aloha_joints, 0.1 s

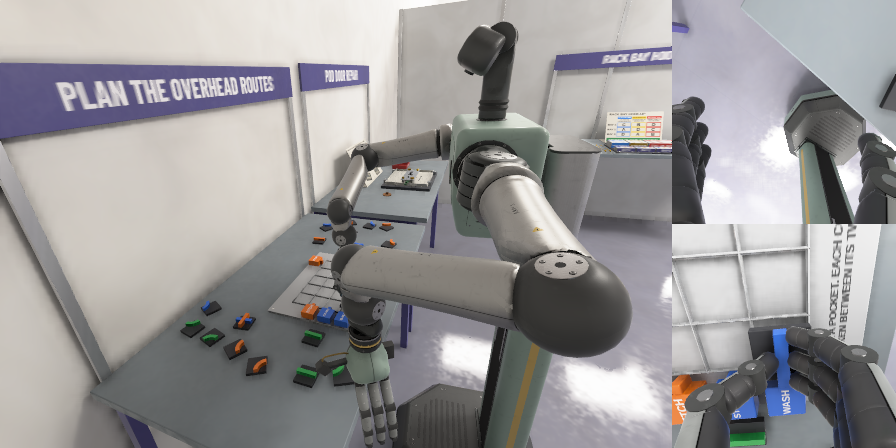R joints 82 3 -110 91 -70 -6 4, 422 45 880, -4 0 -100, -99 10 4, 6, tips 0 -14 144, 23 10 146, 0 10 147, -23 10 147. L joints 96 99 -112 131 -81 -13 -120, 276 462 962, -3 4 -100, 48 -88 -5, 126, tips 0 76 145, 23 -74 147, 0 -74 147, -23 -74 147. Torso joints 835. Base. Camera 182 893 1550, 28 -87 -41, -96 -28 -6
[1.670, 1.728, -1.953, 2.280, -1.412, -0.221, -2.098, 1.00, 0.000, 0.076, 0.145, 0.023, -0.074, 0.147, 0.000, -0.074, 0.147, -0.023, -0.074, 0.147, 1.429, 0.045, -1.916, 1.583, -1.217, -0.107, 0.063, 0.05, 0.000, -0.014, 0.144, 0.023, 0.010, 0.146, 0.000, 0.010, 0.147, -0.023, 0.010, 0.147, 0.835, 0.000, 0.000, 0.000]

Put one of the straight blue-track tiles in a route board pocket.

[1.670, 1.728, -1.953, 2.279, -1.412, -0.221, -2.099, 1.00, 0.000, 0.076, 0.145, 0.023, -0.074, 0.147, 0.000, -0.074, 0.147, -0.023, -0.074, 0.147, 1.408, 0.038, -1.931, 1.559, -1.199, -0.121, 0.046, 0.00, 0.000, 0.008, 0.133, 0.023, -0.001, 0.141, 0.000, -0.001, 0.141, -0.023, -0.002, 0.141, 0.835, 0.000, 0.000, 0.000]
